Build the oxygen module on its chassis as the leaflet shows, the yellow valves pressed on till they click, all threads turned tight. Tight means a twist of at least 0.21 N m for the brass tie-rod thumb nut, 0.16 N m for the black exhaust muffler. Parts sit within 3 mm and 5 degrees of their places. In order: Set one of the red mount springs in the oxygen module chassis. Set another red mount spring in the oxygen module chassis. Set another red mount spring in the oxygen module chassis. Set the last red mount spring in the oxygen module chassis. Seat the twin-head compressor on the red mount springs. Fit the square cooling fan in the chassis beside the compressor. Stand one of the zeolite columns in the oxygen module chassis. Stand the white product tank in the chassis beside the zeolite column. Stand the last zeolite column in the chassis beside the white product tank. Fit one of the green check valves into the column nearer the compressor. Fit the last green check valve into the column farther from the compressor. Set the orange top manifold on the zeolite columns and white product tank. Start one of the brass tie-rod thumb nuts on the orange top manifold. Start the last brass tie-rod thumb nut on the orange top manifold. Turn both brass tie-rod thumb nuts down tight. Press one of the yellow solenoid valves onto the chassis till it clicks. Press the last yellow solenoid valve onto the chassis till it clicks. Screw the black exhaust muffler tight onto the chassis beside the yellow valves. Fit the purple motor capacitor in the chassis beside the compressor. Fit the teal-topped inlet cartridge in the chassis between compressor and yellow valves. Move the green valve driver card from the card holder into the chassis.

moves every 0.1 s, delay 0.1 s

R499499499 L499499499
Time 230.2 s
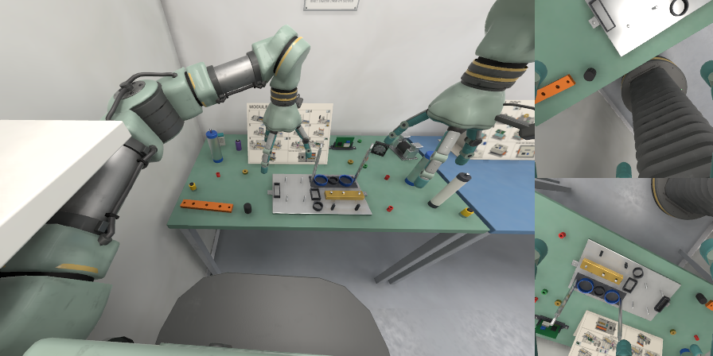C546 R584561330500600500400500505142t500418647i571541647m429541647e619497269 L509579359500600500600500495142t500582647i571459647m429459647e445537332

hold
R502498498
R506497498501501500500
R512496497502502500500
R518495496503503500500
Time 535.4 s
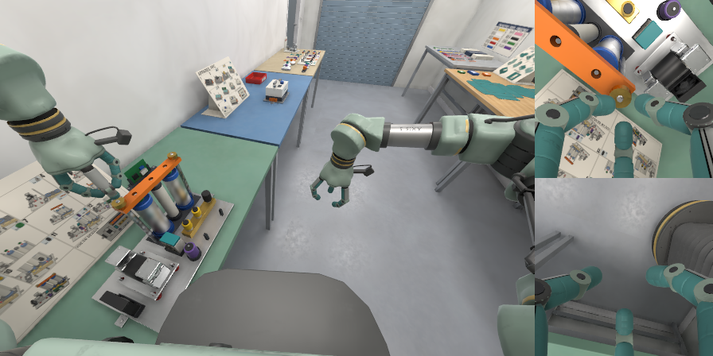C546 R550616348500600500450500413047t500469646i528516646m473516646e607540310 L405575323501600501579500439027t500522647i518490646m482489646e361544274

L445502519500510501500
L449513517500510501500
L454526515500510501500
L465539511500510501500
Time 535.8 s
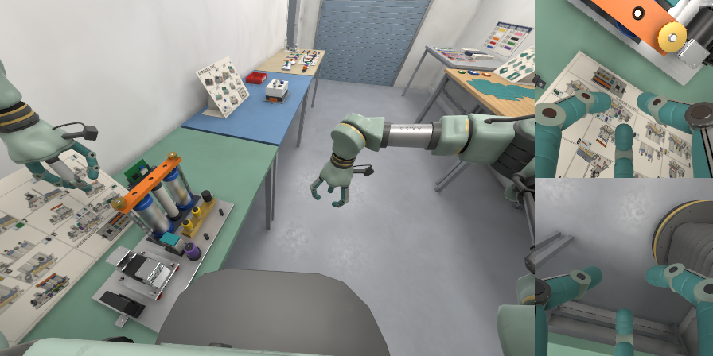C546 R550616348500600500450500413047t500469646i528516646m473516646e607540310 L385580330501600500570500429029t500523647i519489646m480489647e359545269

L477549507500510501500
L488553503501509501500
L496552501501509501500
L500539499501507500500
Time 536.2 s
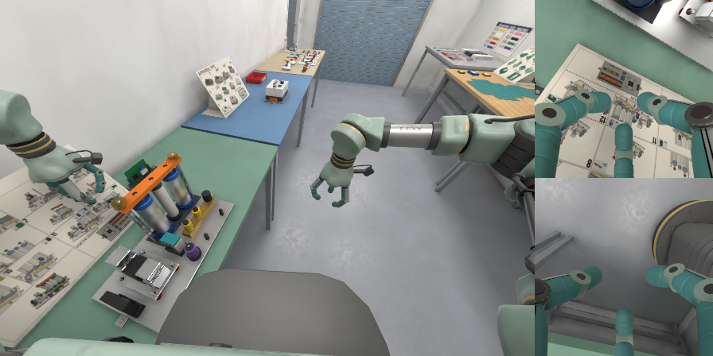C546 R550616348500600500450500413047t500469646i528516646m473516646e607540310 L379599332500600500561500421029t500523647i519489646m480489647e358550265

L501520499
hold
hold
hold
B502499500
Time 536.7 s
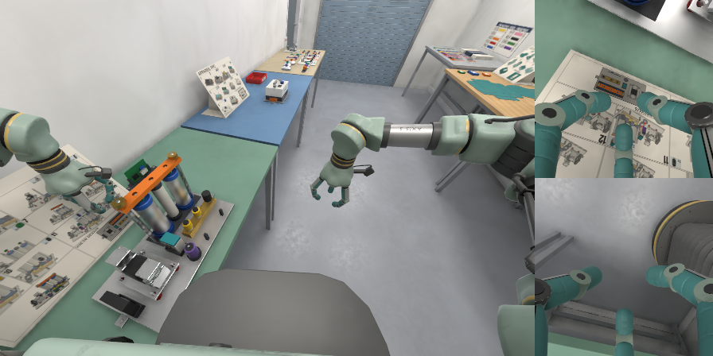C546 R550616348500600500450500413047t500469646i528516646m473516646e607540310 L379605332500600501559500419029t500523647i519489646m480489647e357551264

B509497500
B519495500
B529493500
L503500504 B538490499
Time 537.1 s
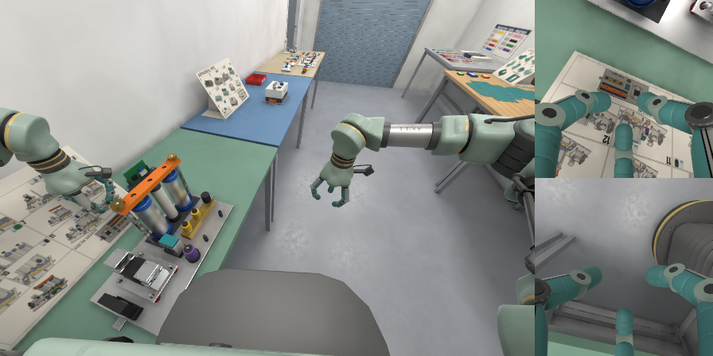C545 R551616349500600501450501413047t500469646i528516646m473516646e608541314 L379604333501600501559501419029t500523647i519489646m480489647e359552269

B544488499
B548487500
B549487500
B547487500
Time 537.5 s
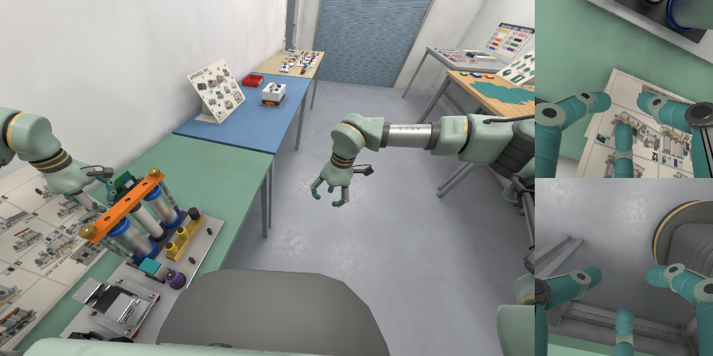C546 R550617348500600500450500414047t500469646i528516646m473516646e608541312 L379605332500600500559500419029t500523647i519489646m480489647e358551267

B544488499
B539489499
B533491500
B524493500
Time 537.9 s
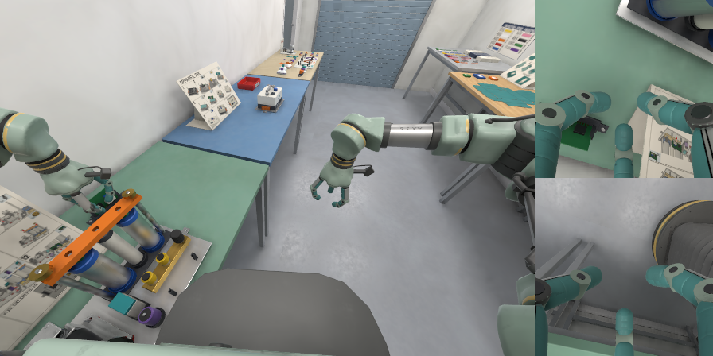C546 R550616347500600500450500413047t500469646i528516646m473516646e608540310 L378605331500600501559500419029t500523647i519489646m480489647e357551264

B514496500
hold
hold
hold
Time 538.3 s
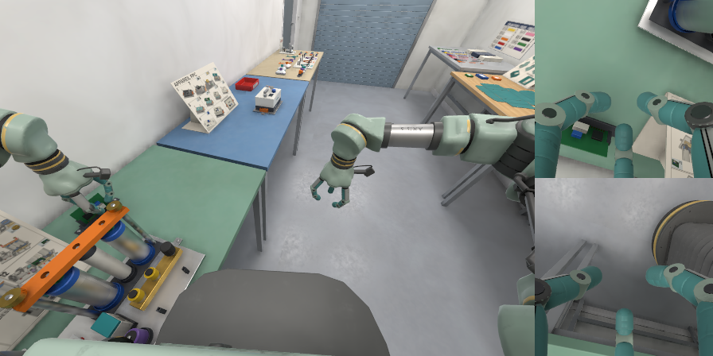C546 R550616347500600500450500413047t500469646i528516646m473516646e607540308 L378605331500600501559500419029t500523647i519489646m480489647e356551262

hold
hold
hold
hold
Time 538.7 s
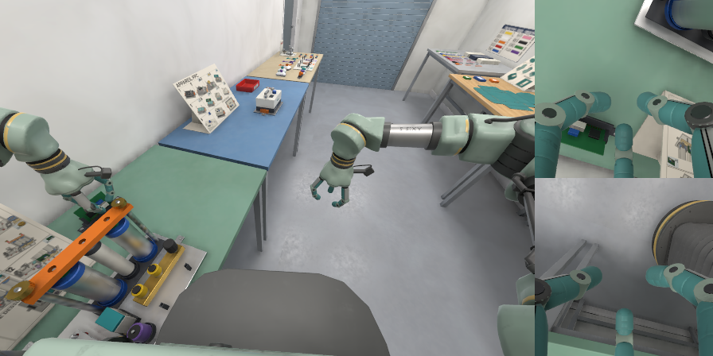C546 R550616348500600500450500414047t500469646i528516646m473516646e607541310 L379605332500600501559500419029t500523647i519489646m480489647e357551265

hold
hold
R501497498 L501497498
R501492499e498494502 L501491499e501493504
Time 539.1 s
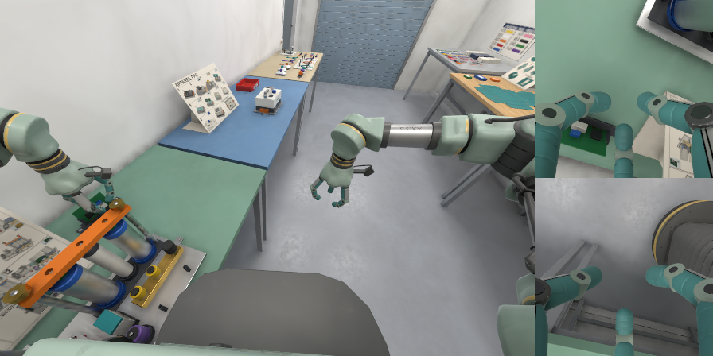C546 R550616348500600500450500413047t500469646i528516646m473516646e607540310 L379605332500600501559500419029t500523647i519489646m480489647e357551264

R501483500e498485502 L501482500e501483504
R501474500e498476502 L501474500e501474504
R501472499e498473502 L502471499e501471503
R501474498e498475501 L501473498e501474503
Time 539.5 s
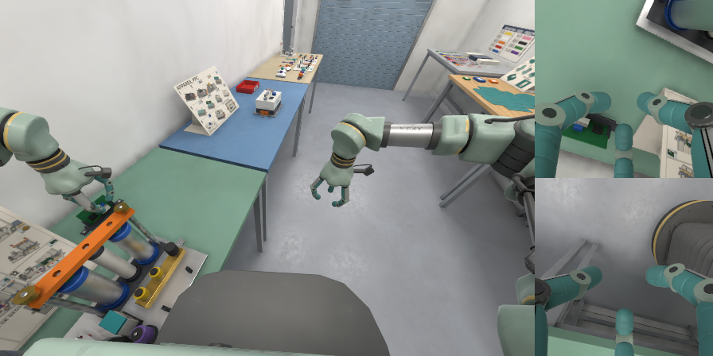C546 R550616348500600500450500413047t500469646i528516646m473516646e607539309 L379605332500600501559500419029t500523647i519489646m480489647e357550264

R501480498e498481501 L501479498e501480503
Re498491502 Le501490503
hold
hold
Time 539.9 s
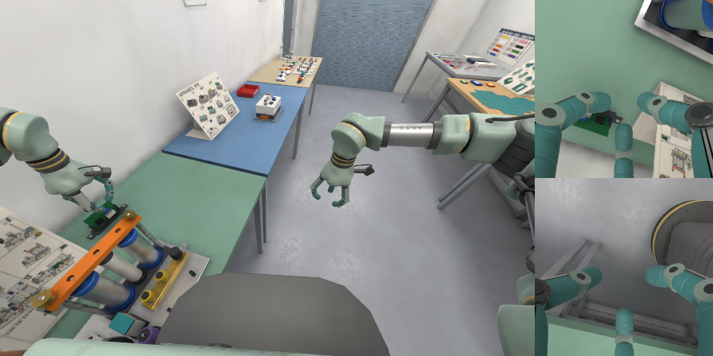C546 R550617348500600500450500413047t500469646i528516646m473516646e607540310 L379605332500600501559500419029t500523647i519489646m480489647e357551264

hold
hold
hold
L496501501500485500500
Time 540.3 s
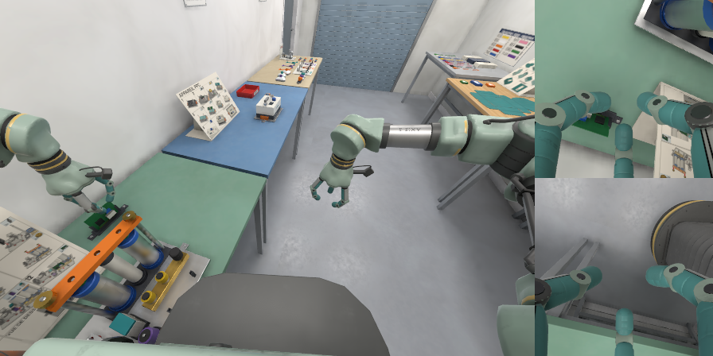C546 R550617348500600500450500413047t500469646i528516646m473516646e607541310 L379605332500600501559500419029t500523647i519489646m480489647e357552264

L491504503500470500500
L488507505500460500500
L488508505500459500500
L488508505500458500500
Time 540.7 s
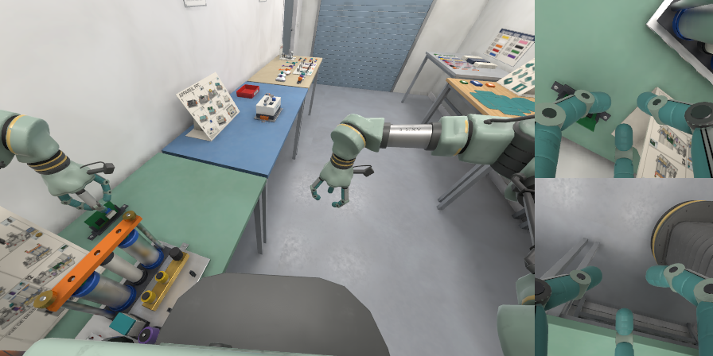C546 R550617348500600500450500414047t500469646i528516646m473516646e607541310 L375607334500600500584500446029t500523647i519489646m480489647e357552265

L488507505500458501500
L488507505500458501500
L488507505500459501500
L488507505501459500500
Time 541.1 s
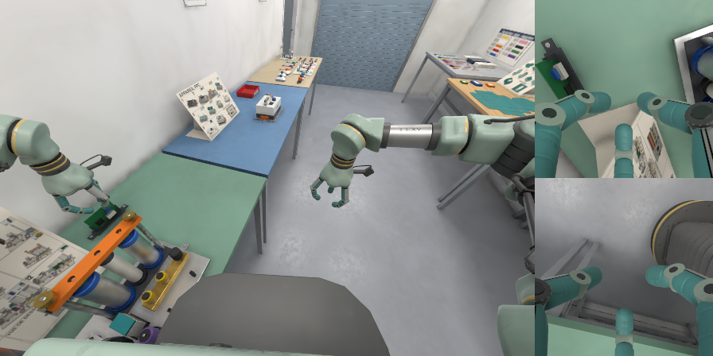C546 R550617348500600500450500413047t500469646i528516646m473516646e607541310 L370611336500600500600500497029t500523647i519489646m480489647e358554266

L488508505501459500500
L487508505500458500500
L487508505500458500500
L488507505500458500500
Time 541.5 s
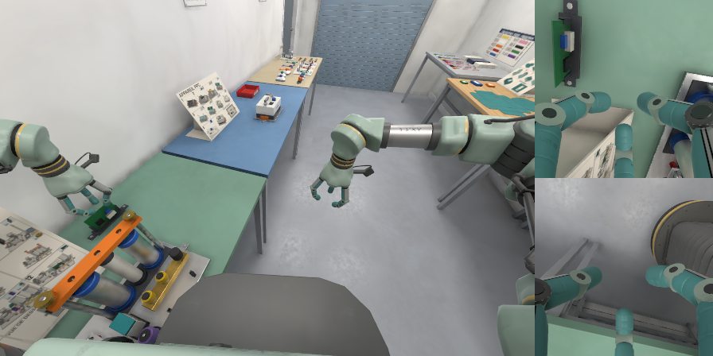C546 R550617348500600500450500413047t500469646i528516646m473516646e607541310 L365615338500600500587500549029t500523647i519489646m480489647e358555268

L488507505500459501500
L488507505500459501500
L487507505501459501500
L488507504501458500500
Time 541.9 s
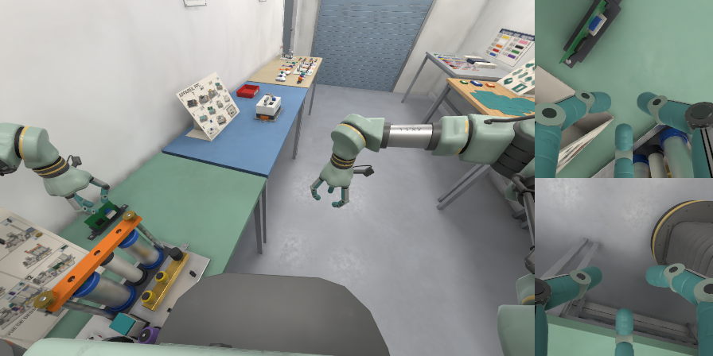C546 R550617348500600500450500413047t500469646i528516646m473516646e607541310 L360618341500600499549501587029t500523647i519489646m480489647e359557270

L488508504500458500500
L488508505500458500500
L487508505500459501500e504502512
L488507505501459501500
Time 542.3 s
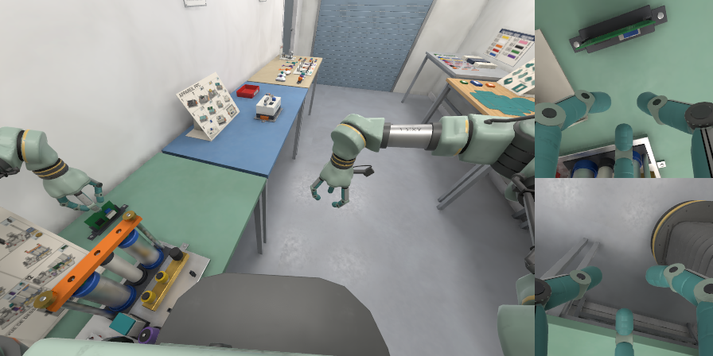C546 R550617348500600500450500413047t500469646i528516646m473516646e607541310 L355622343500600499497501600029t500523647i519489646m480489647e360558273

L488507505501459500500
L488507505500458500500
L487507505500458500500
L488507505500458501500
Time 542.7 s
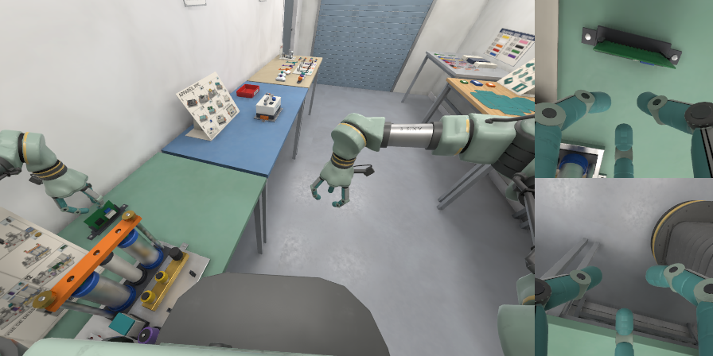C546 R550616348500600500450500413047t500469646i528516646m473516646e607540310 L350625345500600500446501584029t500523647i519489646m480489647e362559276

L488508505500459501500
L488507505500459500500
L489507504501461500500
L493504502501473500500
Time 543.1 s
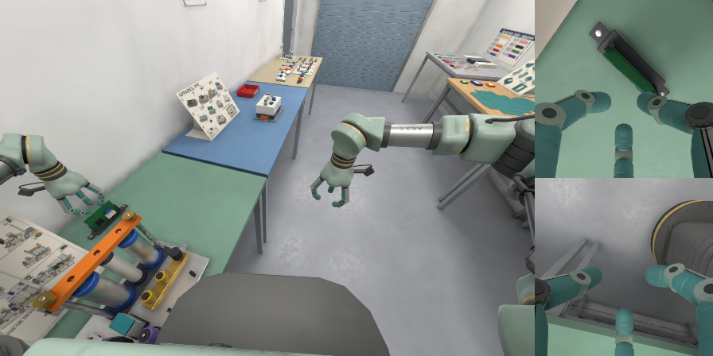C546 R550616348500600500450500413047t500469646i528516646m473516646e607540309 L345628348500600499411501545029t500523647i519489646m480489647e364562280

hold
L500499499
L501498499500500501500
hold
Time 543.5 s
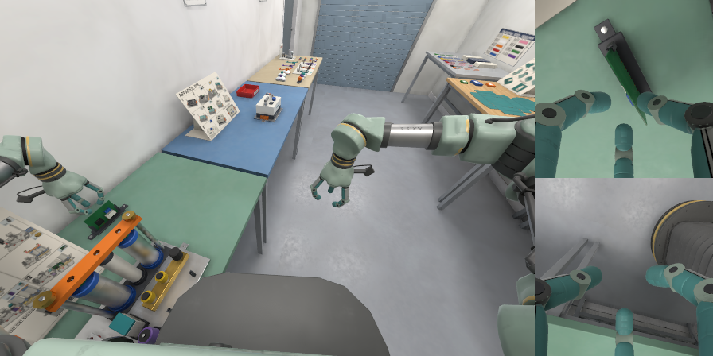C546 R550616348500600500450500413047t500469646i528516646m473516646e608540309 L343629348500600500404500529029t500523647i519489646m480489647e364563281

hold
L501504499500501500500
L501511500
L501519500500501500500
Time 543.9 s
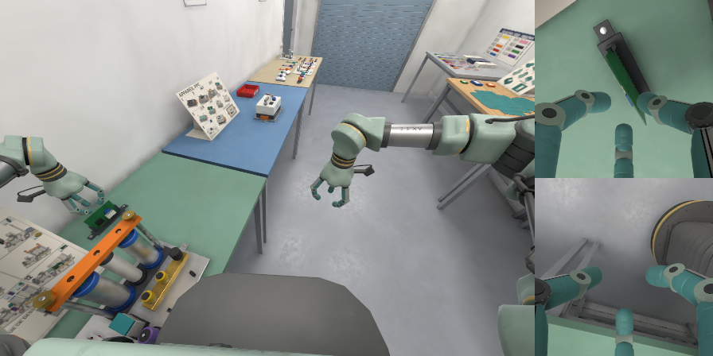C546 R550616348500600500450500414047t500469646i528516646m473516646e607540309 L343631349500600500404500529029t500523647i519489646m480489647e364563281

L501522500t500495500i497502500m504502500
L502519499i496502500m505503500
L502512499t500494500i496502500
L501504498t500494500i496502500m505503500
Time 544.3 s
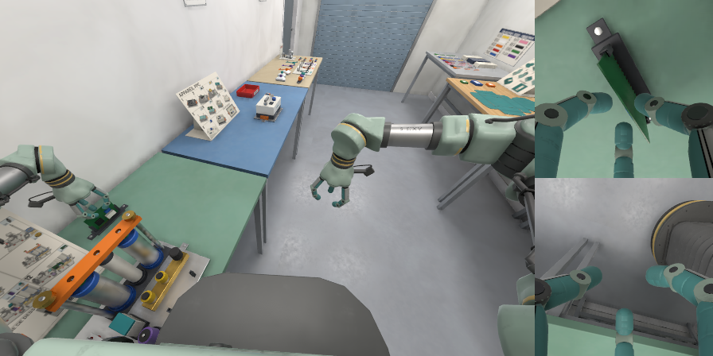C546 R550616348500600500450500413047t500469646i528516646m473516646e607540309 L344639349500600500405500530022t500518647i517490647m484491647e366567283

Lt500494500i496502500m505503500
Lt500494500i496502500m505503500
Lt500494500i496503500m505503500
Lt500499500i496503500m505503500
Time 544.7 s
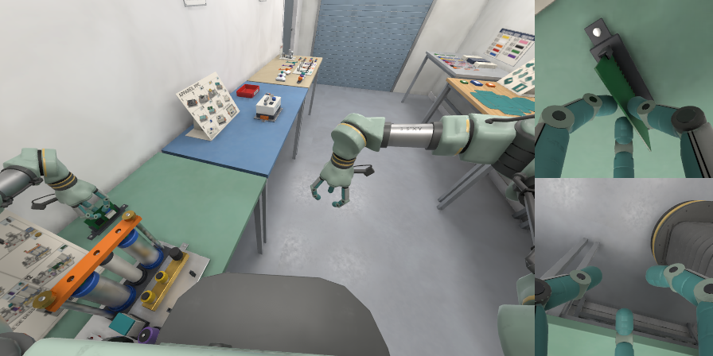C546 R550616348500600500450500413047t500469646i528516646m473516646e607540309 L343640349500600500405500530010t500512647i512493647m489494647e366567283

Lt500500499i495503500m505503500
Li495502500m505503500
Li495503500m504503499
Lt500495498i495502497m506503496
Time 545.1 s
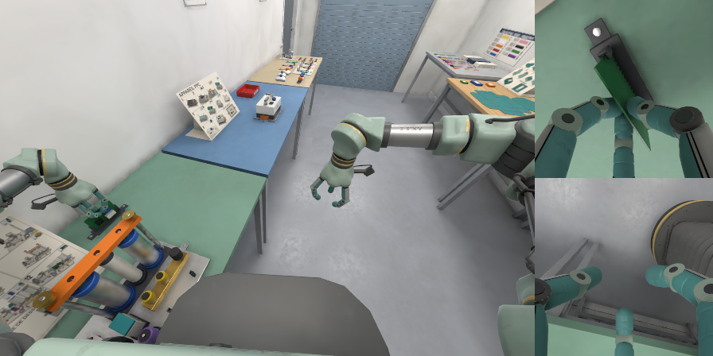C546 R550616348500600500450500413047t500469646i528516646m473516646e608540309 L343640349500600500405500530003t500513647i508496647m494496648e366567283

L501496499t500487493i486508490m515509489
L501487499t500480489i478512482m524513481
L503475499t500478487i475514480m526515478
L508463499500501500500
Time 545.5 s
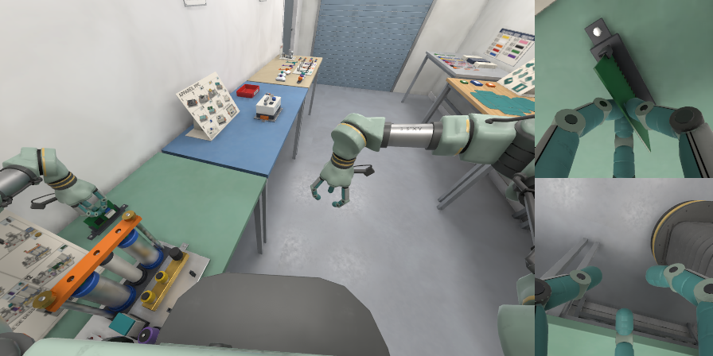C546 R550616348500600500450500414047t500469646i528516646m473516646e608540309 L344637349500600500404500530000t500510646i506497646m495497646e365565282

L517457500500502500500t500480488i476513481
L534465501500503500500
L549477502500503500500
L558489503500504500500
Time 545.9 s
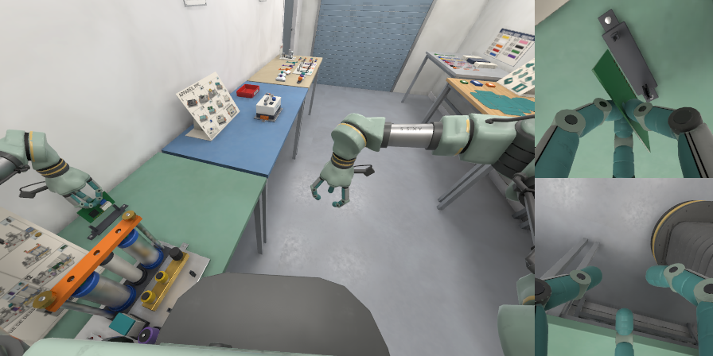C546 R550616348500600500450500413047t500469646i528516646m473516646e608540309 L352624350500600500405500532000t500509646i506497646m495497646e363560279

L560494504500504500500
L561497504500504500500
L562497504500503499500
L561497502500503499500
